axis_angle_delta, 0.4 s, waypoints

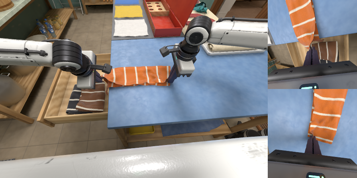R 466 -217 822, 11 0 -99, 99 -7 11, 2. L 488 130 833, 44 -3 -90, -90 7 -44, 2. Base. Head -5 56. Camera 140 -5 1247, 56 -5 -83, -9 -100 0

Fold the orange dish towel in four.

right position: -0.1 -1.3 -0.7; rotation: -0.72 0.67 -0.19 0.7; gripper: 0.2
left position: 0.1 -0.1 0.0; gripper: 0.2
base: 0.0 0.0 0.0
